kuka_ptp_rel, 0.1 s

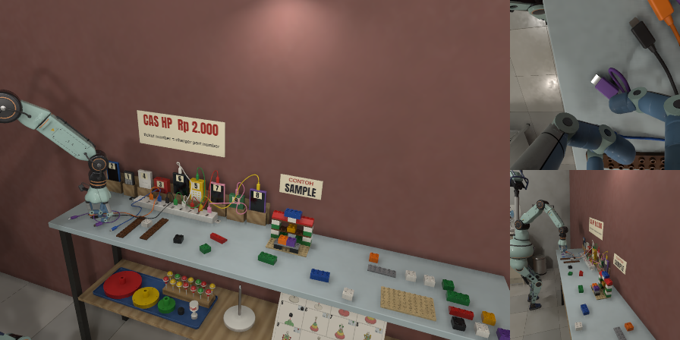R joints 50 41 93 7 49 -9, 308 -402 37, -8 9 -99, 68 -72 -12, 36, tips 0 28 103, 21 12 133, -21 13 133. Torso joints 282. Base. Camera -873 -1182 829, 91 12 -39, 14 -99 4

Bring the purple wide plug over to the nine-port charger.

PTP_REL {A1 -0.56, A2 -0.42, A3 1.69, A4 0.21, A5 -2.94, A6 0.58}
GRIP(34.9)
